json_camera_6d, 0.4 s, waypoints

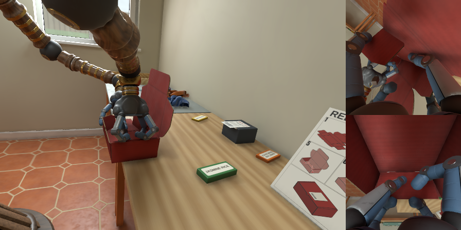R -141 111 692, 5 100 -2, 93 -5 -37, 13, tips 0 -1 179, 34 0 132, 0 32 131, -35 0 132. L -217 31 902, 26 75 -60, -26 66 71, 45, tips 0 30 186, 104 -4 179, 0 -34 132, -83 0 179. Base. Camera 380, 10 -94 -31
{"right": {"position": [-0.141, 0.111, 0.692], "rotation": [0.367, 0.001, 0.930, 0.929, -0.051, -0.367], "gripper": 0.013, "thumb": [0.000, -0.001, 0.179], "index": [0.034, 0.000, 0.132], "middle": [0.000, 0.032, 0.131], "ring": [-0.035, 0.000, 0.132]}, "left": {"position": [-0.217, 0.031, 0.902], "rotation": [-0.931, 0.033, -0.364, -0.255, 0.655, 0.711], "gripper": 0.045, "thumb": [0.000, 0.030, 0.186], "index": [0.104, -0.004, 0.179], "middle": [0.000, -0.034, 0.132], "ring": [-0.083, 0.000, 0.179]}, "base": [0.000, 0.000, 0.000]}

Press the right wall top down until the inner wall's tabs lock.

{"right": {"position": [-0.138, 0.111, 0.687], "rotation": [0.360, -0.093, 0.928, 0.933, 0.043, -0.358], "gripper": 0.013, "thumb": [0.000, -0.001, 0.178], "index": [0.035, 0.000, 0.132], "middle": [0.003, 0.033, 0.136], "ring": [-0.030, -0.008, 0.134]}, "left": {"position": [-0.216, 0.033, 0.903], "rotation": [-0.928, 0.034, -0.371, -0.261, 0.651, 0.712], "gripper": 0.053, "thumb": [0.000, 0.037, 0.188], "index": [0.100, -0.004, 0.181], "middle": [0.000, -0.034, 0.133], "ring": [-0.082, 0.000, 0.179]}, "base": [0.000, 0.000, 0.000]}
